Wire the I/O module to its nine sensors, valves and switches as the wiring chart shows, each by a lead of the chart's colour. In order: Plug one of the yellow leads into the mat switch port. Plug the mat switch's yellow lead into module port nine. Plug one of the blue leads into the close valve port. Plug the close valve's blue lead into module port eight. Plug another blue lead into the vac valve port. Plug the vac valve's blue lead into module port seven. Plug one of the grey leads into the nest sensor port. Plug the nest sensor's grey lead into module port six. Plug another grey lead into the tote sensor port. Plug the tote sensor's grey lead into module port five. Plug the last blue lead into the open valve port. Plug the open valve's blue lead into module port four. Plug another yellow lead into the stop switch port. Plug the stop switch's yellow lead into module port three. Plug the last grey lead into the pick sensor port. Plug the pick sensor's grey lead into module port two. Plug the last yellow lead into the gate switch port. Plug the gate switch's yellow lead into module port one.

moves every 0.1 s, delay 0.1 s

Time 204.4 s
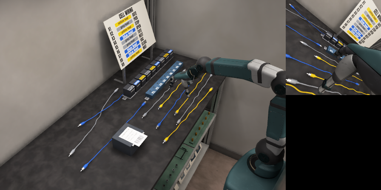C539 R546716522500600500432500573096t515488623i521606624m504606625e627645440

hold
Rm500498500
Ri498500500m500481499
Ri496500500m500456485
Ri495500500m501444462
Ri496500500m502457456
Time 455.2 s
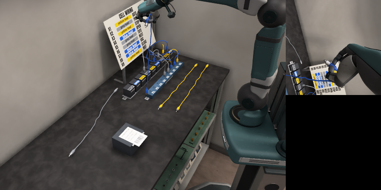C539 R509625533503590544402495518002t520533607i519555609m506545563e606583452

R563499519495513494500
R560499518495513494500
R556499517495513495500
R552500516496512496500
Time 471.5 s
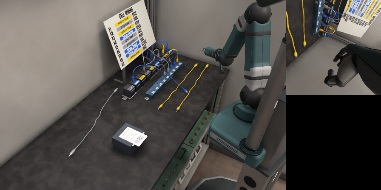C539 R606706605546536581414494551017t517525606i517570608m506543574e614608507

R500500500
hold
hold
R496500496492502509500
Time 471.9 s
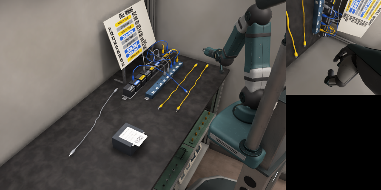C539 R606706605546536581414494551017t517525606i517570608m506543574e614608506

R491501493483505518500
R489500491480508521500
R489501492479509521500
R489501493479511520500
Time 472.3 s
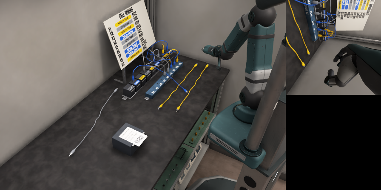C539 R603707601540564566422487561017t517525606i517570608m506543574e615605500

R489501492479512519500
R489501492480514518500
R489501493480515517500
R489502494480516516500
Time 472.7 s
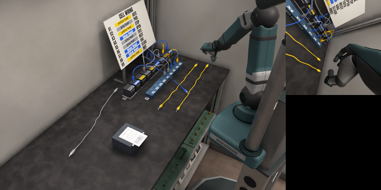C539 R597709596527591531442490580017t517525606i517570608m506543574e615604495

R490503493480518515500
R490503493480519513500
R489503493480520512500
R489504493480521511500
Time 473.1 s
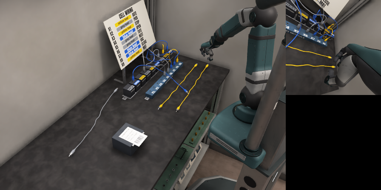C539 R592711592511599497467507594017t517525606i517570608m506543574e614605498

R490504493481521509500
R490504492481522507500
R490504492481523506500
R490505492481523504500
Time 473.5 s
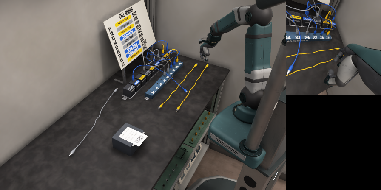C539 R588712587494594468497532595017t517525606i517570608m506543574e612607504

R490505492482524503500
R489505491482524501500
R489505491482524499500
R489506491483524497500
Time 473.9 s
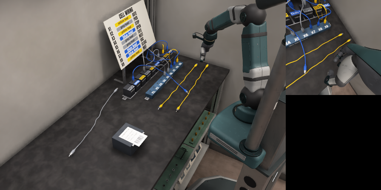C539 R582714583477583449528556578017t517525606i517570608m506543574e609610511

R490506490483524495500
R489505489483524493500
R489505490484524491500
R489505490485524489500
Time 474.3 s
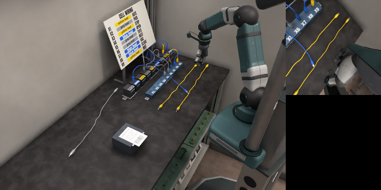C539 R577716578464572441558567547017t517525606i517570608m506543574e605615519

R489505489485523487500
R488506489486522485500
R488508489486521483500
R488513489487520481500
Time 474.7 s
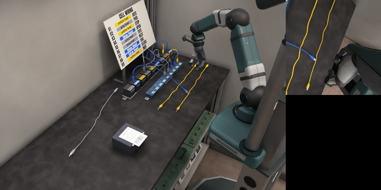C539 R572718574459568439579560514017t517525606i517570608m506543574e601620524

R488520489488518480500
R488527490490516480500
R489532491492513481500
R490534492493511482500
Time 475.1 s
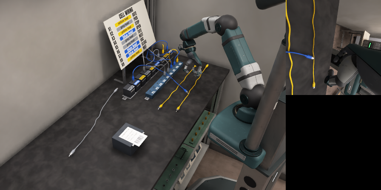C539 R567729568465571438594530482017t517525606i517570608m506543574e591634535

R491533493494510482500
R491533493495509482500
R492531493496507484500
R496519495498504490500
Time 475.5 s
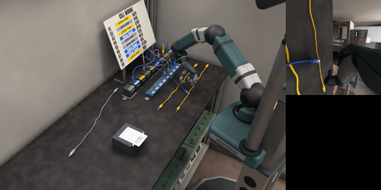C539 R564742566475574437595506469017t517525606i517570608m506543574e584646540

R499506498
R501500500
hold
hold
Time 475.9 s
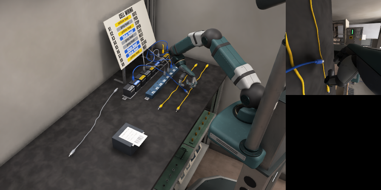C539 R563745565478574437594500467017t517525606i517570608m506543574e581651542

hold
R500500501
hold
R500500501
hold
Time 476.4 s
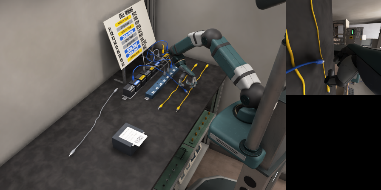C539 R563745565478574437594500467017t517525606i517570608m506543574e582651542

hold
R501509501t499494500i499506499
R501517502500501500500t499492500i499507499
R501520502
R501518502
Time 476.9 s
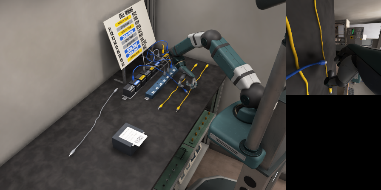C539 R563749565478574437594500466023t516520606i517574607m506543574e581654543

R501516501t500499500
R500514500
R500508500
R500503500
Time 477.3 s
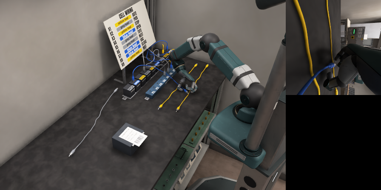C539 R563756566477574437594500466028t516517606i516576607m506543574e581659545

R500501500
hold
Rt501505500i500495501
hold
hold
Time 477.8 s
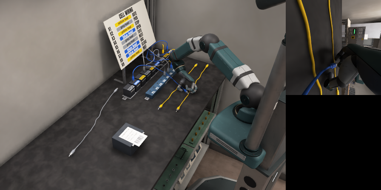C539 R563756566477574437594500466025t516519606i516575607m506543574e581659545

Ri501495500
Rt501502500i501495500
Ri501495500
Rt500496500i501495500
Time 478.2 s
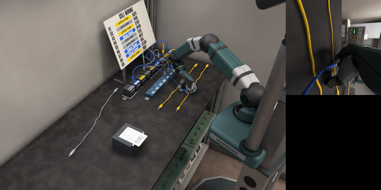C539 R563756566477574437594500466020t516522606i517571608m506543574e581659545

Ri501495500
Ri501495500
Ri501495500
Ri500495500
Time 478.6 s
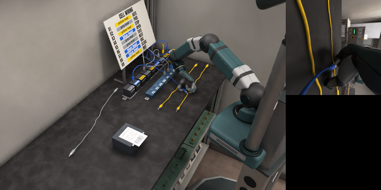C539 R563756566477574437594500466020t516519606i518566607m506543574e581659545

hold
Ri500496501
Ri501496501
Ri501495500
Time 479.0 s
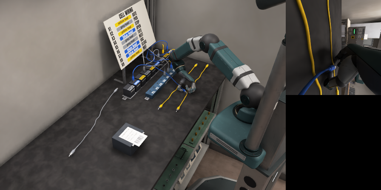C539 R563756566477574437594500466019t516519606i518563607m506543574e581659545

Ri501495500
Ri500495500
Ri500495500
hold
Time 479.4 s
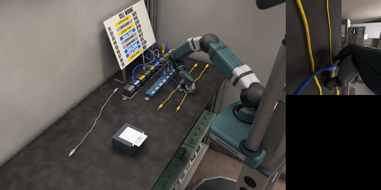C539 R563756566477574437594500466017t516519606i518558607m506543574e581659545

Ri501496500
Ri501496500
Rt500501500i500500501
Rt501508498i501495497m500500498
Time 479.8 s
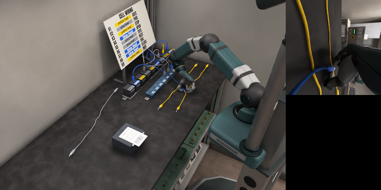C539 R563756566477574437594500466015t516519606i519554607m506543574e581659545

Rt501515496i502489493m500500497
Rt502519494i503485490m500500497
Rt502516495i503486492m500500497
R500499500t502514495i503486493m500500497
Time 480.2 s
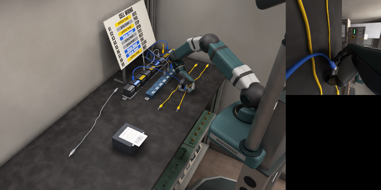C539 R563757566477574437594500466000t517531604i520547603m506543571e581659545

R500493500t501513495i502489495m500500497
R500485500t501513494m500500497
R500475500t501511495i502491495m500500497
R500471500t501510494i502493495m500500497
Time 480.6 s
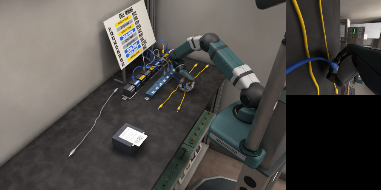C539 R563752566477574437594500466000t518534607i520546606m506544567e581655543

R500480500t501507495i501495496m500500497
hold
Rm500501498
hold
